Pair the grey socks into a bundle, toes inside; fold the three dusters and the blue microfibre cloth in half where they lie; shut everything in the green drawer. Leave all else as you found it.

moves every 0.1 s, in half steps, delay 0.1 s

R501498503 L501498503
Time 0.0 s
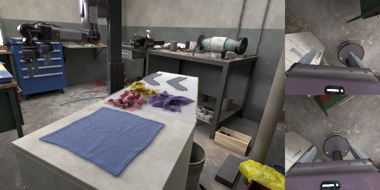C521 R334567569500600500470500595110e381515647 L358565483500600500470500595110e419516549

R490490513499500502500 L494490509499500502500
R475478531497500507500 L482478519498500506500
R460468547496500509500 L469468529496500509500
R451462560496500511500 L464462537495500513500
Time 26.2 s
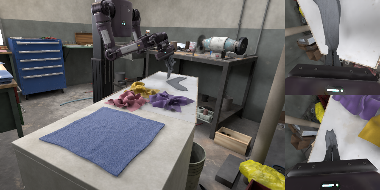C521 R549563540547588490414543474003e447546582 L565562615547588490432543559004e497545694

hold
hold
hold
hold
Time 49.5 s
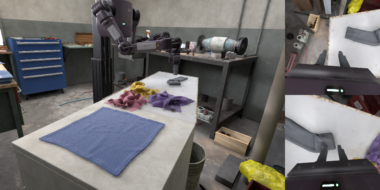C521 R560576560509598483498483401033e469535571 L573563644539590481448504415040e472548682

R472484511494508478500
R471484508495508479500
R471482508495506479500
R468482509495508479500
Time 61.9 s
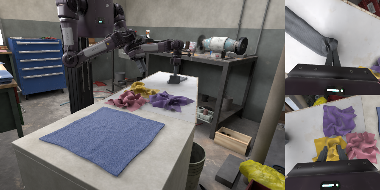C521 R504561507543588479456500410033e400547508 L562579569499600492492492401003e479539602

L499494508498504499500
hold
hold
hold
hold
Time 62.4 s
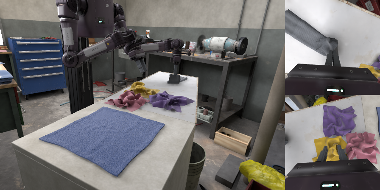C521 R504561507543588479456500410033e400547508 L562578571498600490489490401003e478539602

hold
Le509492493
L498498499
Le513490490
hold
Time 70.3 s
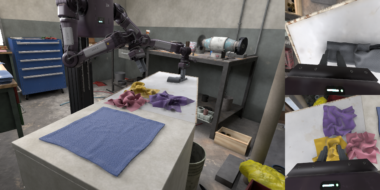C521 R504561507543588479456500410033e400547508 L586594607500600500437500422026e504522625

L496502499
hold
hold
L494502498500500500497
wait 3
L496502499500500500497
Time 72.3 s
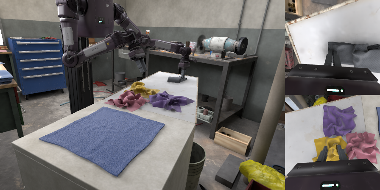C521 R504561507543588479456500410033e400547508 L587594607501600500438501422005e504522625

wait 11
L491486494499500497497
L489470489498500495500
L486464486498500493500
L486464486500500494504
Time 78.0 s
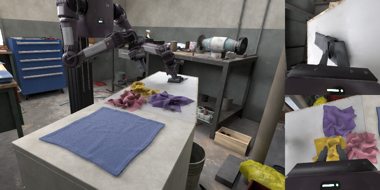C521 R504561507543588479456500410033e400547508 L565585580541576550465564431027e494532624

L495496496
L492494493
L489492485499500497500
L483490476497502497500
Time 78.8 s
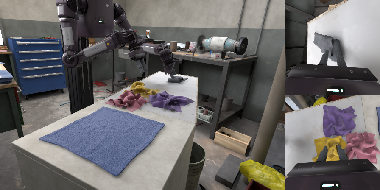C521 R504561507543588479456500410033e400547508 L561582574543576548466563430027e493533622

L501472503483508500500
L509466516478510500500
L513462522477510499500
L516466526477510498500
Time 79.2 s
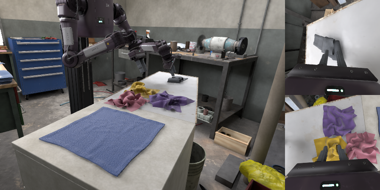C521 R504561507543588479456500410033e400547508 L561576573545581537462555426027e489535626

L518476526479510498500
L519486529483508506500
L521492530489506513500
L521498530492504516500
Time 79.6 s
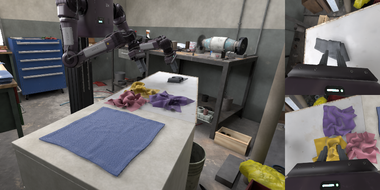C521 R504561507543588479456500410033e400547508 L566571579546586521456542421027e483538631

L524500533492504516500
L524502537490506515500e509498461
L525504540489506517500e519492462
L528506543491504518500
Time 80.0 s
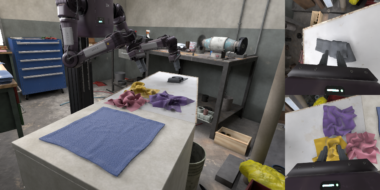C521 R504561507543588479456500410033e400547508 L571571587536593512448531420027e482540623

L529508546492504516500
L531512547490506515500
L534516550490506515500
L535520552492506516500
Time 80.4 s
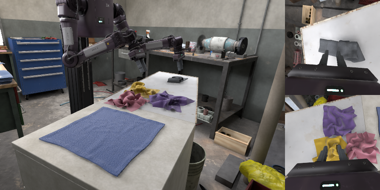C521 R504561507543588479456500410033e400547508 L579574597523597504442517421027e488536618

L535524554492504516500
L523516539494502510500
hold
hold
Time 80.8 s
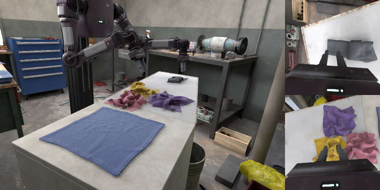C521 R504561507543588479456500410033e400547508 L586579607511599497438505422027e498529622

hold
hold
hold
L500518500502500507500
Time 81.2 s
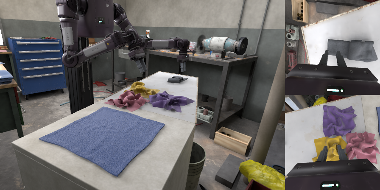C521 R504561507543588479456500410033e400547508 L586579607512599497438505422027e498529622

L502536501504500512500
L501538503503500514500
L498534499504500512500
L496528499503500508500
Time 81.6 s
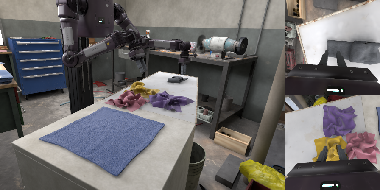C521 R504561507543588479456500410033e400547508 L587586607504600499437501422027e502524623

L496524500
L497520501
L496518500
L496514499
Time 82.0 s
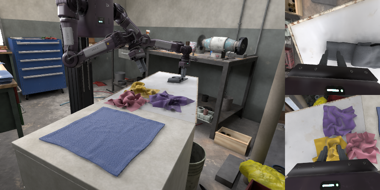C521 R504561507543588479456500410033e400547508 L587592607500600500437500422027e504522624

L496508499
hold
L496502500
hold
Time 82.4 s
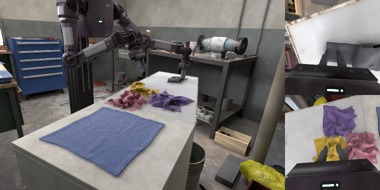C521 R504561507543588479456500410033e400547508 L587594607500600500437500422027e504522624

hold
L494502498500500500497
hold
hold
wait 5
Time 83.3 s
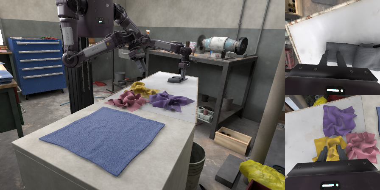C521 R504561507543588479456500410033e400547508 L587594607500600500437501422026e504522624

L496502499500500500497
hold
L494502500500500500497
hold
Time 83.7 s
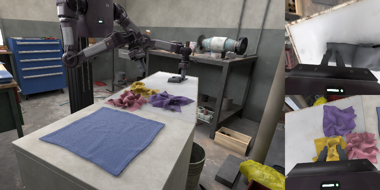C521 R504561507543588479456500410033e400547508 L588594607501600501437501422018e504522624

L494502498499500502497
hold
L494502498500500500497
hold
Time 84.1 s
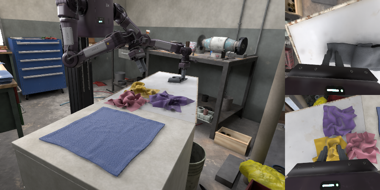C521 R504561507543588479456500410033e400547508 L587594607500600500437500422013e505521624

L494502498500500500497
hold
L494502500500500500497
hold
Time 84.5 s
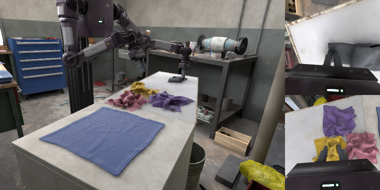C521 R504561507543588479456500410033e400547508 L588594607501600501437501422005e504522624

hold
hold
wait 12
L491486494499500497504
L488470491498500495500
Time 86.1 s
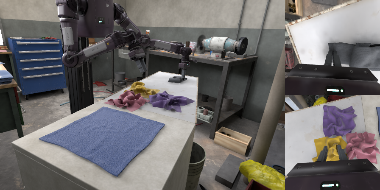C521 R504561507543588479456500410033e400547508 L587593607501600500437501422005e503523624

L487462489498500493500
L484462485500500494500
L483464483500498496500
L485466483498498493500
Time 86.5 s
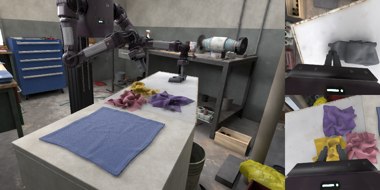C521 R504561507543588479456500410033e400547508 L585586605506600499438503422005e499527623

L483468483502498490500
L480468479505498487500
L477468476506498485500
L476472473506498485500
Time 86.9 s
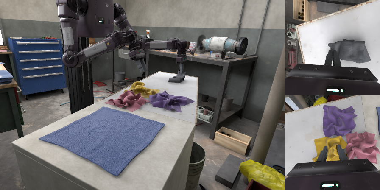C521 R504561507543588479456500410033e400547508 L582580601515599501440510421005e493532620

L477478472506498485500
L477484472508496486500
L477492472511494487500
L477498472515494489500
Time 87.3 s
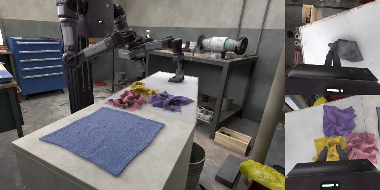C521 R504561507543588479456500410033e400547508 L577575595526596507444521420005e486537620

L475500471514494491500
L475502471514492491500
L478502474515492489500
L479504477515492489500
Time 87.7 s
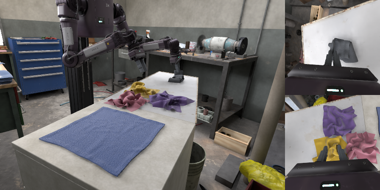C521 R504561507543588479456500410033e400547508 L572576588532592520450535420005e484538625

L482504480516494491500
L485506483516496493500
L487510484516496493500
L488512487516494493500
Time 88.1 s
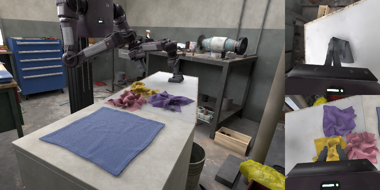C521 R504561507543588479456500410033e400547508 L568578584538586534457549424005e488536628

L488516487516494493500
L489516489516494493500
L490518492517494494500
L492520493515496495500
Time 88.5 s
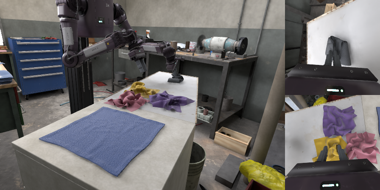C521 R504561507543588479456500410033e400547508 L566582582540580545463559428005e491534627

L495512496508498497500
hold
hold
hold
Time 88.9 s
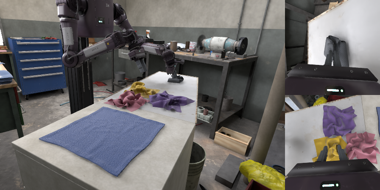C521 R504561507543588479456500410033e400547508 L566584581541577549465563431005e494532626

hold
L498498499503500499500
hold
L498498499500500500500
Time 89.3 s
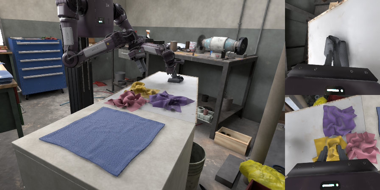C521 R504561507543588479456500410033e400547508 L566584581541576550465564431005e494532625

L497498501
L497498501500500500522
hold
hold
hold
